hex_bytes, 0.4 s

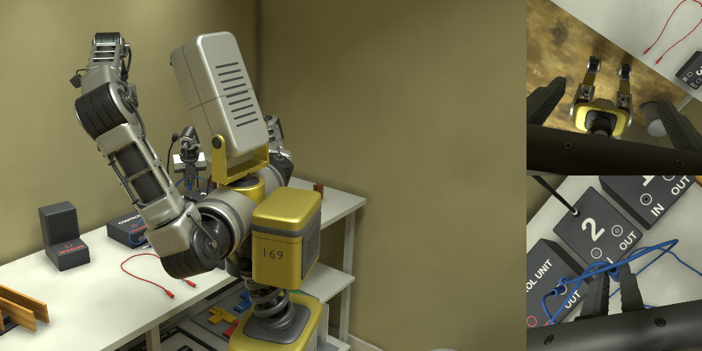R -267 714 1817, -10 91 40, 97 0 25, 13. L -336 367 1209, 0 100 0, 37 0 93, 110. Base. Camera 1688, 0 35 94, 100 0 0

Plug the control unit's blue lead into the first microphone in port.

A05A5B94B91BAA961AFF2800800800800800800000800800800
